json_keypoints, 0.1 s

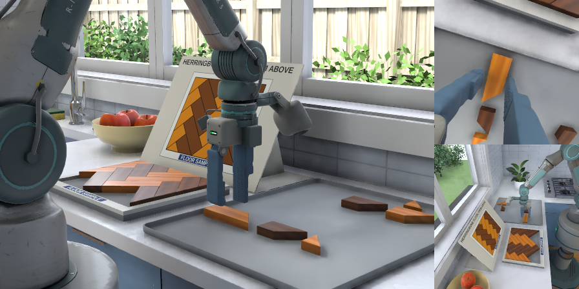R 470 149 46, -1 0 -100, 97 22 -1, 44. Base. Camera -115 -853 379, 47 86 -20, 88 -48 -1
{"arm": {"points": [471.2, 148.7, 165.8, 439.1, 141.6, 46.1, 501.1, 155.9, 45.5]}, "base": [0.0, 0.0, 0.000]}

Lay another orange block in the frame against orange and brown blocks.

{"arm": {"points": [471.5, 148.5, 160.6, 439.5, 141.4, 40.9, 501.5, 155.7, 40.4]}, "base": [0.0, -0.2, 0.000]}
